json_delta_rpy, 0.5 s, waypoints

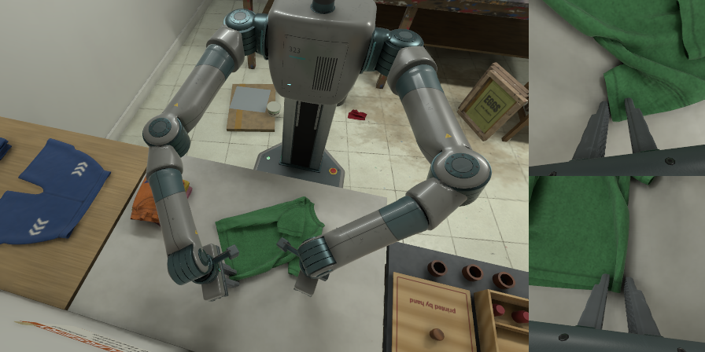R 746 -94 17, -13 23 -96, 87 50 0, 24. L 685 116 14, -5 1 -100, -99 16 5, 25. Base. Camera 882 56 875, -50 -15 -85, -25 97 -2

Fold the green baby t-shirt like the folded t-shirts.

{"right": {"position": {"x": -3.5, "y": -2.7, "z": -1.0}, "rotation": {"roll": 0.2, "pitch": 0.0, "yaw": 0.0}, "grip": 0.11}, "left": {"position": {"x": -5.8, "y": 1.2, "z": -0.9}, "grip": 0.12}, "base": {"forward": 0.0, "left": -0.1, "turn_left": 0.0}}
